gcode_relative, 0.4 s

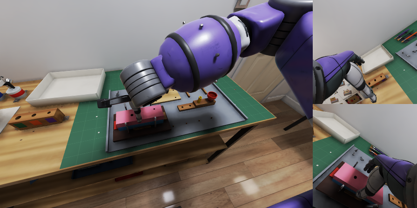R 449 -15 98, 0 4 -100, 100 -1 -1, 67, tips 15 5 124, 21 88 126, 4 88 126, -13 88 122. L 477 353 327, 0 0 -100, -100 0 0, 96, tips 15 12 123, 21 -106 124, 4 -106 125, -13 -107 122. Base. Head -14 48. Camera 177 -19 424, 65 -16 -74, -24 -97 0

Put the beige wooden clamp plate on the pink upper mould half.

T1 G91 G1 X0.2 Y-0.3 Z1.5 A0.0 B0.0 C0.0 S69.5
T1 M100 (thumb) 0.3 -2.0 0.0
T1 M100 (index) 1.0 3.2 0.0
T1 M100 (middle) 0.0 1.2 -1.0
T1 M100 (ring) 0.0 -1.1 0.0
